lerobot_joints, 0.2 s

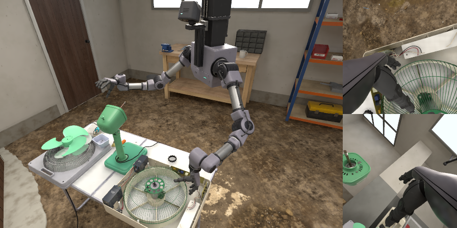R joints 40 18 56 -73 54 83, 722 -237 431, 70 52 -50, 26 46 85, 96, tips 15 -12 123, 26 105 124, 5 106 125, -16 106 122, -40 102 103. L joints 8 47 69 -126 77 -46, 476 494 120, 63 -36 -69, 60 -34 73, 96, tips 15 12 123, 26 -105 124, 5 -106 125, -16 -106 122, -40 -102 103. Torso joints 482. Base. Camera 798 1108 1021, -34 -78 -53, -91 42 -3
{"right_j1.pos": 39.8, "right_j2.pos": 18.3, "right_j3.pos": 55.7, "right_j4.pos": -72.8, "right_j5.pos": 53.8, "right_j6.pos": 82.8, "right_grip.pos": 100, "right_thumb_x.pos": 15.1, "right_thumb_y.pos": -12.1, "right_thumb_z.pos": 123.0, "right_index_x.pos": 25.9, "right_index_y.pos": 105.5, "right_index_z.pos": 124.4, "right_middle_x.pos": 5.0, "right_middle_y.pos": 106.4, "right_middle_z.pos": 125.3, "right_ring_x.pos": -16.1, "right_ring_y.pos": 106.3, "right_ring_z.pos": 121.7, "right_little_x.pos": -39.7, "right_little_y.pos": 102.1, "right_little_z.pos": 103.2, "left_j1.pos": 8.0, "left_j2.pos": 47.3, "left_j3.pos": 69.2, "left_j4.pos": -126.0, "left_j5.pos": 77.3, "left_j6.pos": -46.3, "left_grip.pos": 100, "left_thumb_x.pos": 15.0, "left_thumb_y.pos": 12.0, "left_thumb_z.pos": 123.1, "left_index_x.pos": 25.9, "left_index_y.pos": -105.5, "left_index_z.pos": 124.4, "left_middle_x.pos": 5.0, "left_middle_y.pos": -106.3, "left_middle_z.pos": 125.3, "left_ring_x.pos": -16.1, "left_ring_y.pos": -106.4, "left_ring_z.pos": 121.7, "left_little_x.pos": -39.7, "left_little_y.pos": -102.1, "left_little_z.pos": 103.1, "t1.pos": 481.8, "forward.pos": 0.0, "left.pos": 0.0, "turn_left.pos": 0.0}

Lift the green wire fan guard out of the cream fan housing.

{"right_j1.pos": 39.9, "right_j2.pos": 18.3, "right_j3.pos": 55.5, "right_j4.pos": -72.7, "right_j5.pos": 53.9, "right_j6.pos": 82.8, "right_grip.pos": 100, "right_thumb_x.pos": 15.0, "right_thumb_y.pos": -12.0, "right_thumb_z.pos": 123.1, "right_index_x.pos": 25.9, "right_index_y.pos": 105.4, "right_index_z.pos": 124.4, "right_middle_x.pos": 5.0, "right_middle_y.pos": 106.3, "right_middle_z.pos": 125.3, "right_ring_x.pos": -16.1, "right_ring_y.pos": 106.2, "right_ring_z.pos": 121.8, "right_little_x.pos": -39.7, "right_little_y.pos": 102.0, "right_little_z.pos": 103.2, "left_j1.pos": 9.8, "left_j2.pos": 44.2, "left_j3.pos": 65.4, "left_j4.pos": -129.0, "left_j5.pos": 75.6, "left_j6.pos": -48.3, "left_grip.pos": 100, "left_thumb_x.pos": 15.0, "left_thumb_y.pos": 11.9, "left_thumb_z.pos": 123.1, "left_index_x.pos": 25.9, "left_index_y.pos": -105.4, "left_index_z.pos": 124.4, "left_middle_x.pos": 5.0, "left_middle_y.pos": -106.2, "left_middle_z.pos": 125.3, "left_ring_x.pos": -16.1, "left_ring_y.pos": -106.4, "left_ring_z.pos": 121.7, "left_little_x.pos": -39.7, "left_little_y.pos": -102.0, "left_little_z.pos": 103.2, "t1.pos": 481.8, "forward.pos": 0.2, "left.pos": 0.1, "turn_left.pos": 0.0}
